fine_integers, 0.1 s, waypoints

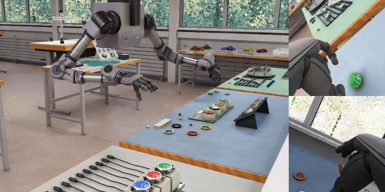R 364 -300 190, 61 13 -78, 79 -16 59, 96, tips 15 -12 123, 26 105 124, 5 106 125, -16 106 122, -40 102 103. L 379 686 61, 0 0 -100, -14 -99 0, 26, tips 16 -18 108, 23 -74 110, 5 -44 75, -11 -40 66, -27 -38 60. Base. Camera 1129 -1619 563, -49 83 -24, 86 51 1
36366,-30021,19012,20096,17934,8172,9600,1502,-1207,12306,2592,10543,12443,500,10634,12532,-1610,10620,12174,-3973,10203,10318,37917,68631,6092,31322,-2227,3,2589,1565,-1804,10825,2340,-7435,10984,500,-4351,7463,-1131,-4024,6644,-2707,-3775,5979,0,0,0

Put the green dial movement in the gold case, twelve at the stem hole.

36344,-30021,19008,20149,17961,8129,9600,1499,-1201,12307,2591,10539,12445,500,10631,12533,-1610,10615,12175,-3972,10200,10320,38036,68602,5532,31323,-2290,13,2630,1571,-1836,10835,2348,-7420,10979,500,-4354,7495,-1138,-4023,6580,-2738,-3773,5835,-36,-4,-1
